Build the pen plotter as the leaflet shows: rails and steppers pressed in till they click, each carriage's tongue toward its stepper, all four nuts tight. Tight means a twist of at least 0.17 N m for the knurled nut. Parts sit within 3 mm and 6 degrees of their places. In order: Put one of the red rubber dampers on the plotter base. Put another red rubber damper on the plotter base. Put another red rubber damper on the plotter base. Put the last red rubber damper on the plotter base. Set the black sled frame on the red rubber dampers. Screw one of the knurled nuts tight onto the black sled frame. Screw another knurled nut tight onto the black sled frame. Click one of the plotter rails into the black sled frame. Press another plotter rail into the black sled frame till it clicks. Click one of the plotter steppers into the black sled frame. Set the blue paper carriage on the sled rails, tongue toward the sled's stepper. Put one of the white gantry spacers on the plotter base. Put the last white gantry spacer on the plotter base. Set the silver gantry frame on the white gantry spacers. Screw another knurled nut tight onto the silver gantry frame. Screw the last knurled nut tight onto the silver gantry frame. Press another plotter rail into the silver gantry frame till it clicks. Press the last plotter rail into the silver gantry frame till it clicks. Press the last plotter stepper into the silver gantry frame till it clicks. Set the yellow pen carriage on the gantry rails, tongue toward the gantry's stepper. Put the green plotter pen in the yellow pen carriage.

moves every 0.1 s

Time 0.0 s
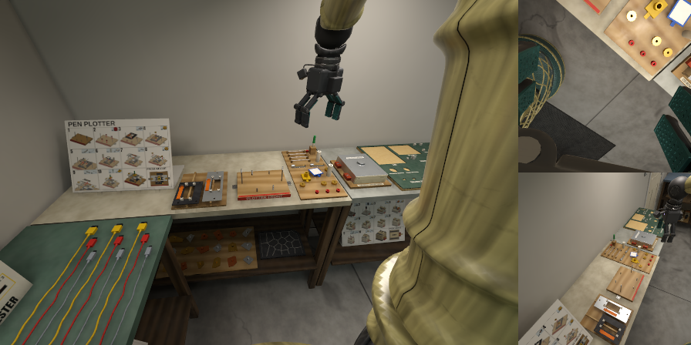C535 R546555396500600501587500549112e529454285 E470535

hold
E510507
E535523
E568546
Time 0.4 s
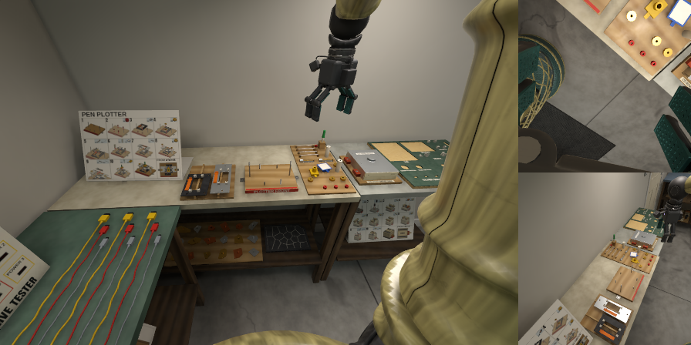C538 R559554392500600501591500542112e533453283 E475538

E599567
E617579
E616579
E598566
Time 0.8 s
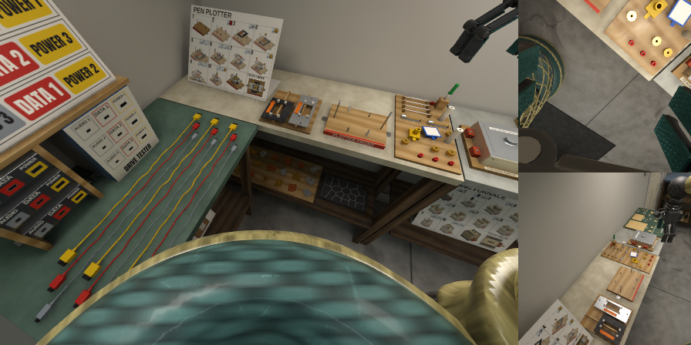C557 R627548351500600501600500496112e555447265 E502557

E564544
hold
hold
hold
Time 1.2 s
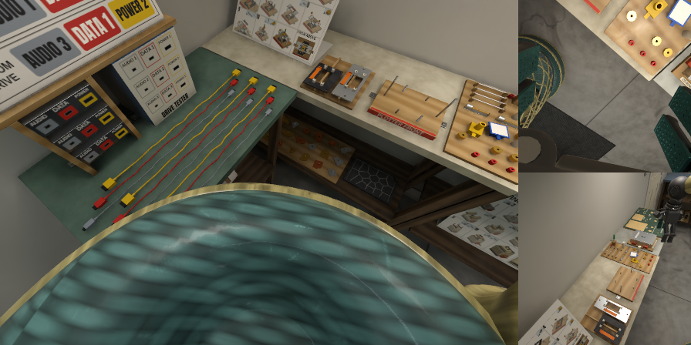C563 R645546331500600501598500480112e560445258 E511563

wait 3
E500499
E492485
E476459
E459430
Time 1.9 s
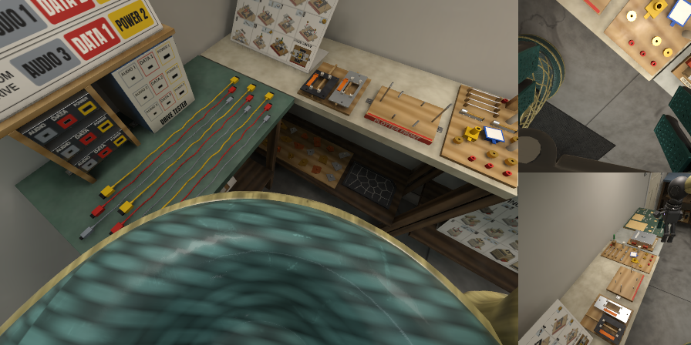C560 R642547334500600501598500483112e559446259 E510560

E449415
E453421
E468447
hold
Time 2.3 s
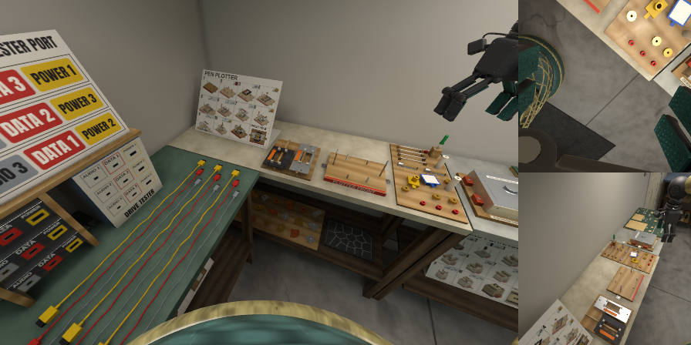C541 R620553355500600501600500502112e553452266 E498541

hold
hold
hold
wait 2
B500500499
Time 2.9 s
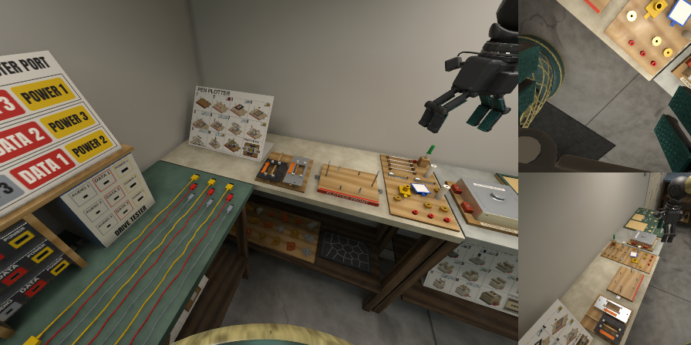C539 R617554358500600501600500504112e552453266 E497539

B500500492
B500500478
R501500499 B500500462
R502500498 B500500448
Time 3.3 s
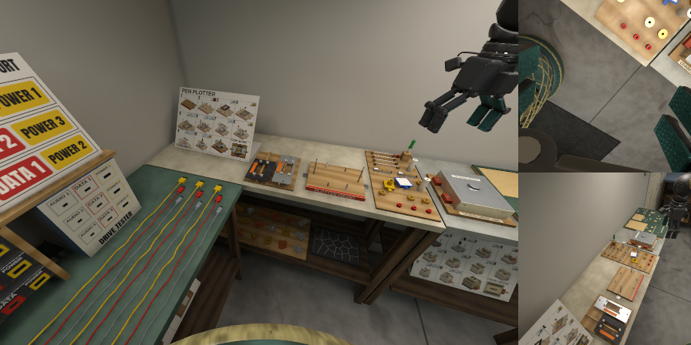C539 R617554358500600500600500504112e551453267 E497539

B500500439
R500499499 B500500433
R500499499 B500500430
B500500431
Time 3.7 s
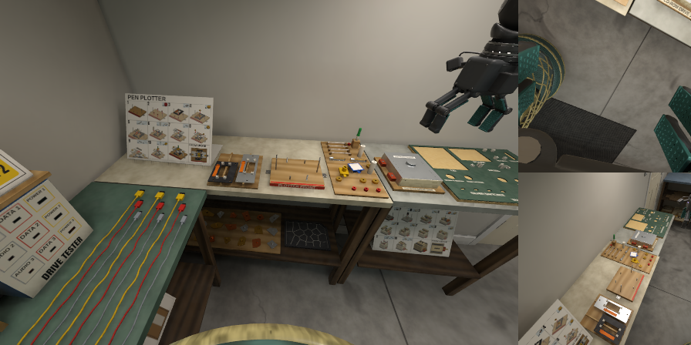C539 R618554357500600501600500504112e551453268 E497539

B500500437
B500500445
B500500458
R498500501 B500500473
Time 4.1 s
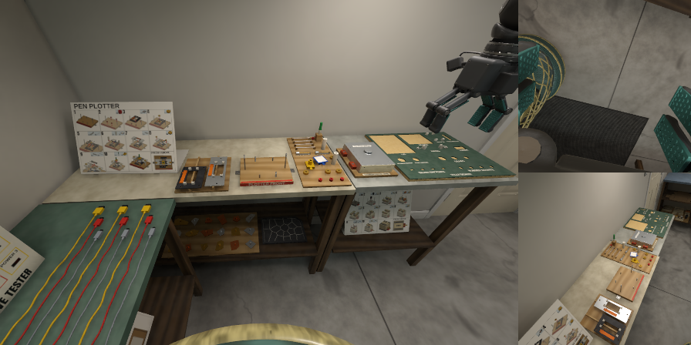C539 R618554357500600501600500504112e552453267 E497539

B501500488
R497500502 B508500498
B522500501
B536500501
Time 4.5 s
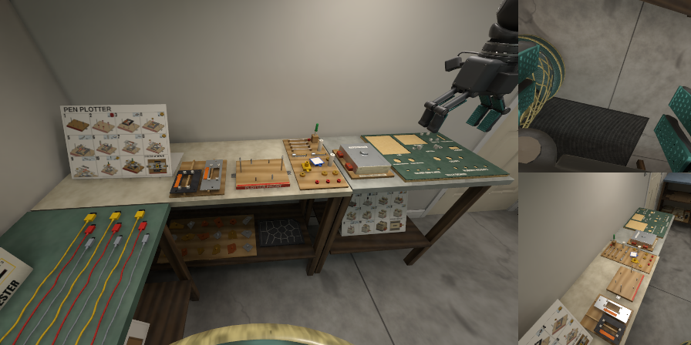C539 R617554358500600501600500504112e552453265 E497539

B548500500
B555500500
B556500500
B551500501
